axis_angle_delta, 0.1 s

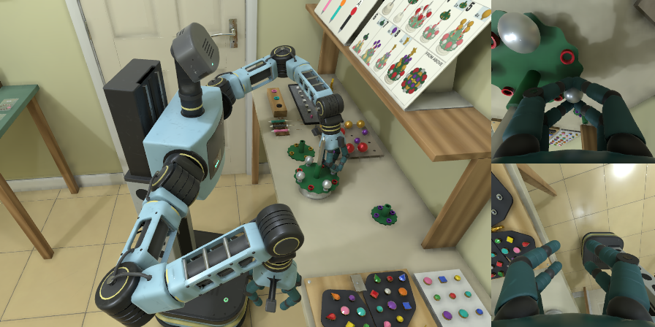R 335 -422 939, 0 0 -100, -100 -1 0, 36, tips 19 -26 131, 19 26 131, -19 26 131, -19 -26 131. L 493 107 863, 22 -19 -96, 74 67 4, 0, tips 20 5 128, 19 -5 129, -19 -5 127, -19 6 129. Base. Camera 340 -765 1601, -13 74 -65, 99 17 0

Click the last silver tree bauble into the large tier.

right position: 0.1 0.0 0.0; gripper: 3.6; thumb: 0.0 0.0 0.0; index: 0.0 0.0 0.0; middle: 0.0 0.0 0.0; ring: 0.0 0.0 0.0
left position: 0.0 0.0 0.5; rotation: 0.54 0.83 0.15 0.2; thumb: -0.1 -2.1 -1.4; index: 0.0 3.4 -2.7; middle: 0.0 3.0 -2.3; ring: 0.0 -3.3 -2.5
base: 0.0 0.0 0.0
